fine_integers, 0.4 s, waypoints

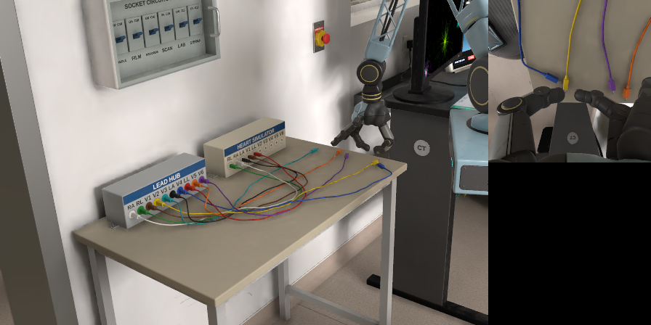R 393 -392 49, -2 -7 -100, 90 -44 1, 15, tips 0 -20 158, 30 125 157, 0 18 160, -30 125 157. Base. Camera 260 1490 799, 27 -88 -38, -96 -27 -6
39317,-39189,4852,26293,16294,-804,1538,0,-2039,15788,3034,12495,15671,0,1828,15987,-3034,12475,15691,0,0,0

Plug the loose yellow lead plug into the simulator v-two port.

39294,-39032,1282,26832,16022,-1174,1554,0,-2061,15799,3034,12449,15723,0,1839,15979,-3034,12490,15677,9,0,0
